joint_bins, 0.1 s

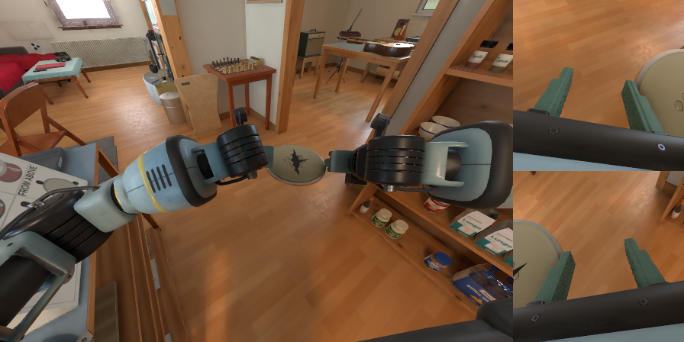R joints 129 60 -98 132 -137 86 90, 540 -284 143, 71 -20 -67, -26 -97 1, 60. L joints 106 9 -72 100 -150 92 66, 597 -46 141, 73 -13 -68, -19 -98 -2, 59. Torso joints 330. Base. Head -8 44. Camera 220 -11 455, 72 -9 -69, -13 -99 0

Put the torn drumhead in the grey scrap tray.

128 128 128 128 128 128 128 145 128 128 128 128 128 128 128 143 128 130 126 129 128 128
